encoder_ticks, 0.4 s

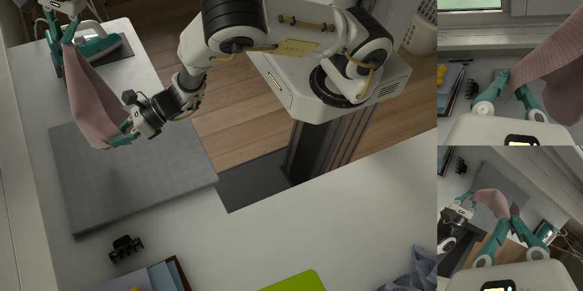R joints -27 23 -23 90 12 51 132, 550 -100 425, 30 5 -95, 73 -65 20, 1. L joints -2 58 27 118 25 -68 -43, 524 23 214, 92 0 -39, -11 -96 -27, 1. Torso joints 764. Camera 533 599 956, -24 -52 -82, -91 41 1
1736,2305,1788,3076,2179,2628,3546,1,2031,2703,2355,3387,2336,1274,1563,1,764

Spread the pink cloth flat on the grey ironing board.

1779,2326,1802,3054,2180,2630,3427,0,2078,2548,2319,3426,2305,1521,1428,0,764
